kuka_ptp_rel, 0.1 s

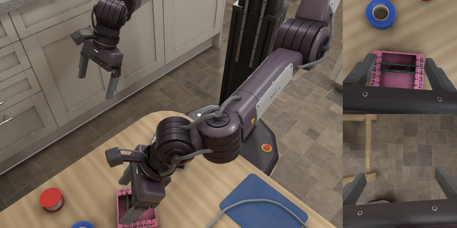R joints -9 14 -7 115 -13 -82 31, 477 -234 68, 41 -11 -91, -12 -99 7, 110. L joints 45 2 -12 44 -48 -51 10, 697 66 60, 35 -37 -86, -73 -69 0, 80. Torso joints 784. Camera 892 326 662, -55 -39 -74, -57 82 -1

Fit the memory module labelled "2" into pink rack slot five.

L: PTP_REL {A1 -0.62, A2 -0.12, A3 1.36, A4 3.27, A5 -2.99, A6 -2.46, A7 2.60}
